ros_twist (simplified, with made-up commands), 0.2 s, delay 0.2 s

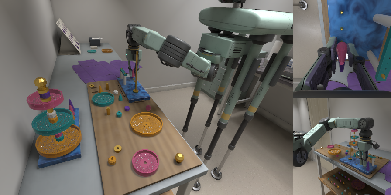R 569 -234 77, 0 0 -100, 100 1 0, 19. Base. Camera 836 596 450, -35 -77 -53, -93 37 7

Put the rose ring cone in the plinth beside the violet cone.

twist: {linear: {x: 0.001, y: -0.002, z: -0.025}, angular: {x: 0.00, y: 0.00, z: 0.00}}
gripper: {position: 0.009}
cmd_vel: {linear: {x: 0.000, y: 0.000}, angular: {z: 0.00}}
